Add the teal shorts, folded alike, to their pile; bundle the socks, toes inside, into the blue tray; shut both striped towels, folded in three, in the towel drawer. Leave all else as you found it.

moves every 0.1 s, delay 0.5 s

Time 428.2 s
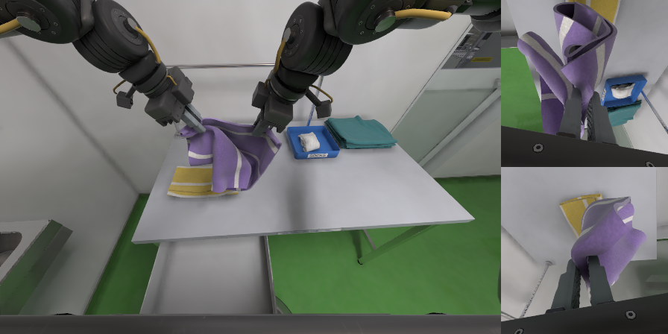C547 R503559335466588532489531405012e587496306 L469559340540588524510469595008e384502299 E500547

hold
hold
hold
hold
hold
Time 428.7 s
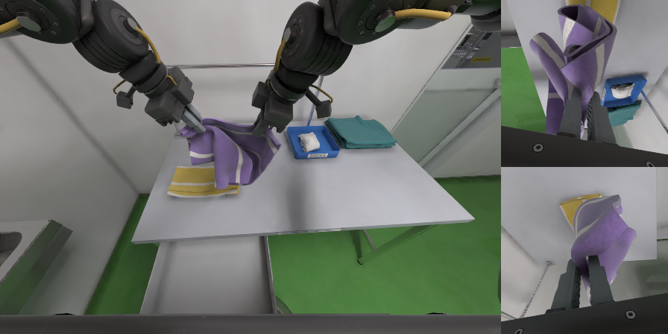C547 R503559335466588532489531405012e587496306 L469559340540588524510469595008e384502299 E500547

hold
hold
hold
hold
hold
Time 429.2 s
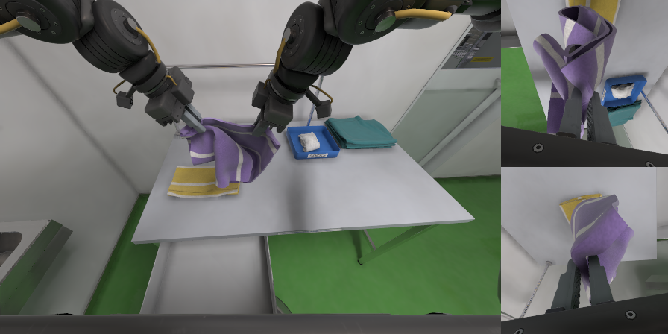C547 R503559335466588532489531405012e587496306 L469559340540588524510469595008e384502299 E500547

hold
hold
R508500496499499500500 L508500494499499500500
R516501492498498500500 L516501488498499500500
R527502488496497500500 L527502482496498501500
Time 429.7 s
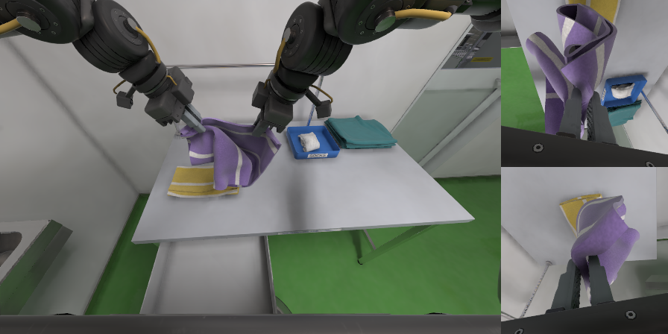C547 R503559335466588532489531405012e587496306 L469559340540588524510469595008e384502299 E500547

R533504486495497500500 L533504478495497501500
R535507485494496500500 L536506477495496501500
R534509485494496499500 L534509478495496500500
R531511486494496499500 L531510479494496500500
R530512486494496499500 L529512481494497500500e529496511
